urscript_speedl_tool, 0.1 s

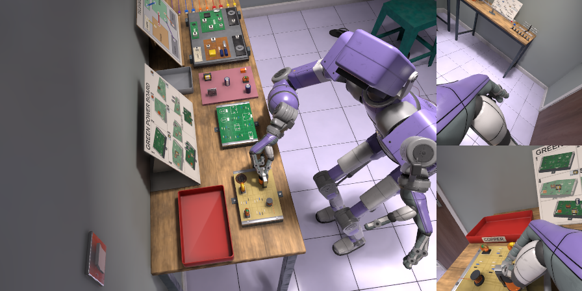R 72 1106 669, 9 64 -76, -99 0 -12, 0, tips 15 41 122, 16 55 126, 6 44 67, -10 41 59. L 327 836 301, -70 56 -44, -68 -34 65, 96, tips 15 12 123, 21 -106 124, 4 -106 125, -13 -107 122. Base. Camera 1197, -6 81 58, 100 8 0

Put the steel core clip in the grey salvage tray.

speedl(in_tool([0.031, -0.001, -0.025, 0.00, 0.00, 0.00]), a=5) # right
rq_move(255) # right
set_thumb([0.000, 0.000, 0.000]) # right
set_index([0.000, 0.000, 0.020]) # right
set_middle([0.000, 0.001, -0.010]) # right
set_ring([0.000, 0.000, 0.000]) # right
speedl(in_tool([0.000, 0.000, 0.000, 0.00, 0.00, 0.00]), a=5) # left
rq_move(0) # left
set_thumb([0.000, 0.000, 0.000]) # left
set_index([0.000, 0.000, 0.000]) # left
set_middle([0.000, 0.000, 0.000]) # left
set_ring([0.000, 0.000, 0.000]) # left
set_base([0.000, 0.000, 0.00])
